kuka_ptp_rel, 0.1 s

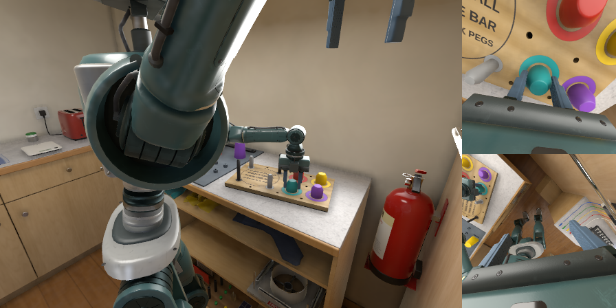R joints 157 39 -121 94 -40 105 -133, 360 -209 1374, 0 0 -100, 0 -100 0, 110. L joints 46 25 -52 80 49 -96 98, 508 166 884, 0 0 -100, 85 -53 0, 42. Torso joints 489. Base. Camera 53 -533 1341, 26 89 -37, 96 -29 -2

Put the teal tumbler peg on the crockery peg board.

R: PTP_REL {A1 0.05, A2 0.03, A3 0.01, A4 0.05, A5 0.02, A6 0.00, A7 0.03}
L: PTP_REL {A1 -0.02, A2 0.03, A3 0.00, A4 0.08, A5 0.00, A6 -0.01, A7 0.04}
L: GRIP(56.7)
